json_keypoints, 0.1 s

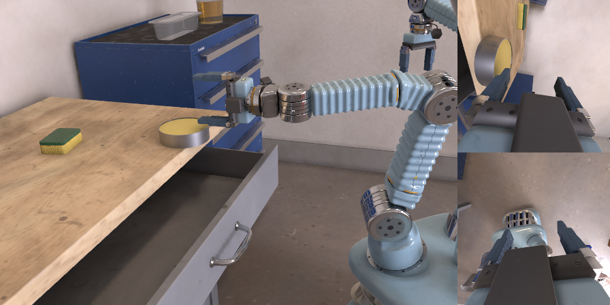R 425 -203 19, 0 0 -100, 0 -100 0, 94. L 235 626 108, 71 71 -3, 2 2 100, 94. Camera -764 963 435, 85 -34 -41, -39 -92 -5
{"right": {"points": [425.0, -202.6, 139.1, 424.7, -145.7, 19.1, 424.6, -259.7, 19.1]}, "left": {"points": [150.3, 540.6, 112.4, 236.2, 627.0, 165.3, 233.5, 624.3, 51.3]}}

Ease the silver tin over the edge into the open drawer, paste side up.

{"right": {"points": [424.8, -202.7, 139.0, 424.7, -145.7, 19.0, 424.6, -259.7, 19.0]}, "left": {"points": [130.3, 520.6, 113.4, 216.4, 607.0, 165.9, 213.5, 604.0, 51.9]}}
